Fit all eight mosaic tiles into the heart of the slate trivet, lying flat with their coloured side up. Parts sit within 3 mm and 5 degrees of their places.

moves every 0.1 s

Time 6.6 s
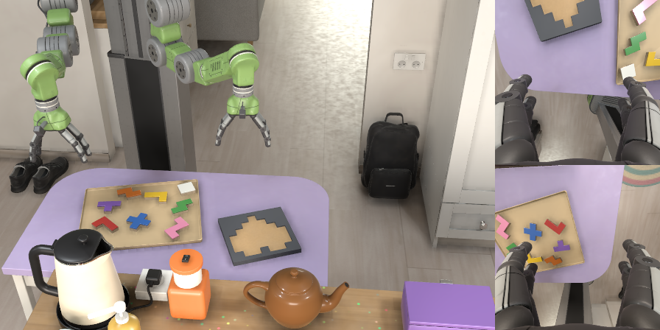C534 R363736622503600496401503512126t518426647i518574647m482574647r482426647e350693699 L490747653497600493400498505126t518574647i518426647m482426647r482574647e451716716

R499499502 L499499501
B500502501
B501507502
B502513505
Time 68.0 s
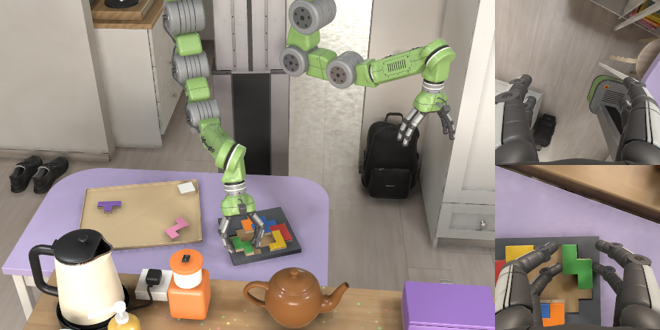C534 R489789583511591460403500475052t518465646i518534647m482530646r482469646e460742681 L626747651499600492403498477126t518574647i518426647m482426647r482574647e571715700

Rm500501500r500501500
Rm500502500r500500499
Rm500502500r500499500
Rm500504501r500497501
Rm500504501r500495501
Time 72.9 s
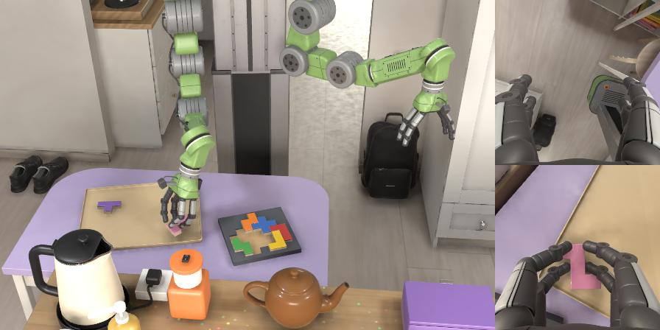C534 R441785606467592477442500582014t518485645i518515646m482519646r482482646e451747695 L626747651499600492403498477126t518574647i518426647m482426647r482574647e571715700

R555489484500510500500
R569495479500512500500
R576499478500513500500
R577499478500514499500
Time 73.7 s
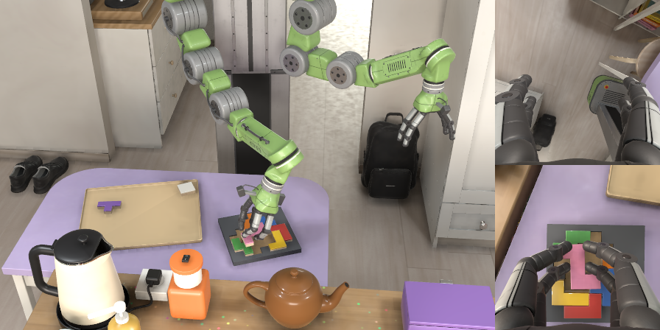C534 R495783590460591489473499596014t518485645i518515646m482519646r482482646e481723664 L626748651499600492403498477126t518574647i518426647m482426647r482574647e571715700

R514507497499503498500e511485489
R505503499e504493495
R499502501e500500498
Re499500499
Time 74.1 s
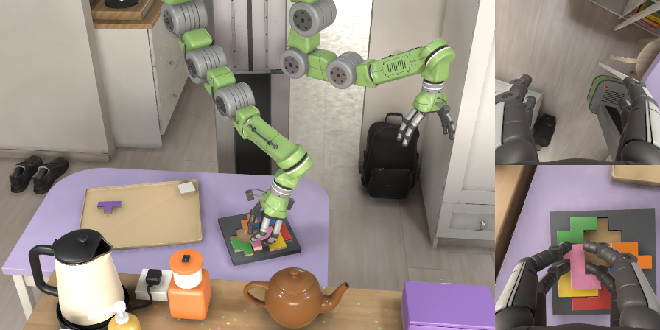C534 R500786589461591490475500597014t518485645i518515646m482519646r482482646e484719661 L626747651499600492403498478126t518574647i518426647m482426647r482574647e571715700

hold
hold
hold
hold
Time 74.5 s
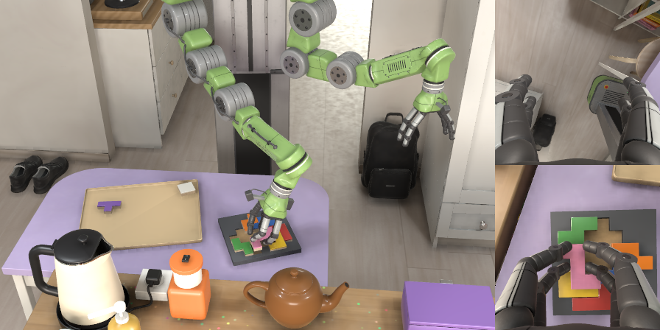C534 R500786589461591490475500597014t518485645i518515646m482519646r482482646e484719661 L626747651499600492403498477126t518574647i518426647m482426647r482574647e571715700

hold
R498498502
hold
hold
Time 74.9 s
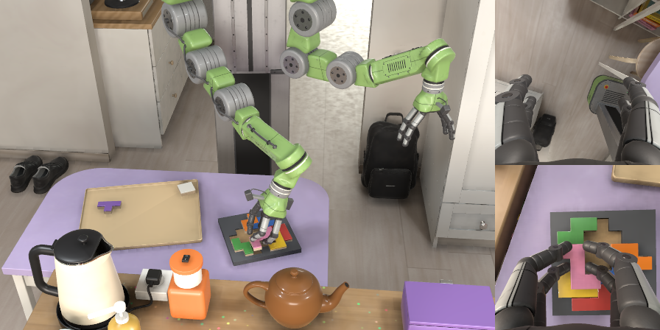C534 R499786589461591490475500597014t518485645i518515646m482519646r482482646e484719662 L626747651499600492403498477126t518574647i518426647m482426647r482574647e571715700

hold
R500499501
R500500501500500501500
R499502501
R499503502
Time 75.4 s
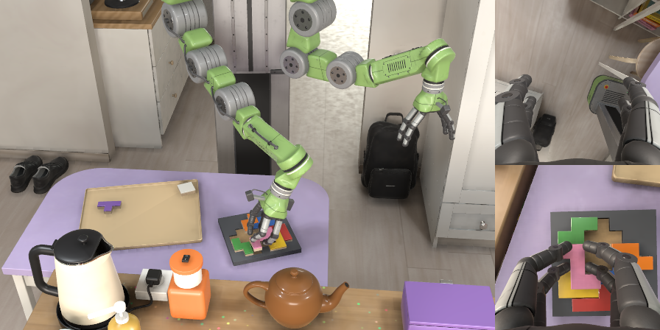C534 R499786589460591490475500597014t518485645i518515646m482519646r482482646e485718661 L626747651499600492403498477126t518574647i518426647m482426647r482574647e571715700

R499502502
hold
hold
R499499501
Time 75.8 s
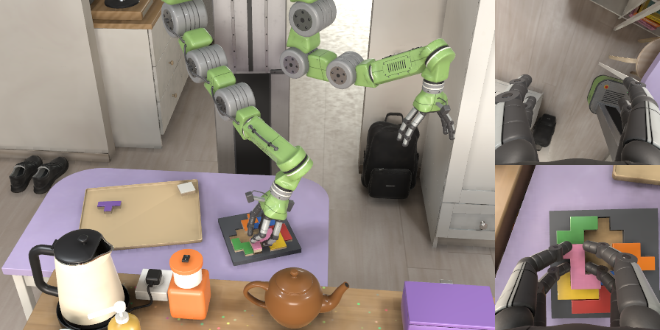C534 R499787589460591490475500597014t518485645i518515646m482519646r482482646e485719661 L626747651499600492403498477126t518574647i518426647m482426647r482574647e571715700

hold
hold
hold
R498500502499500500500
R498500502499500501500
